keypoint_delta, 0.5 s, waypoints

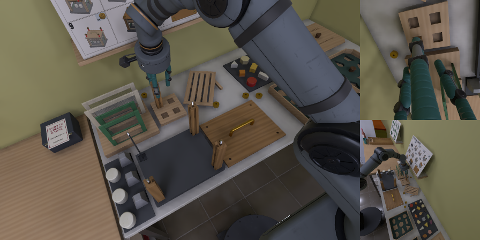R -123 515 506, -9 98 18, 82 17 -55, 56. Base. Camera 670, -7 82 56, 100 9 0

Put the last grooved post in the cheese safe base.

R500501500536508476464492524 B500500500
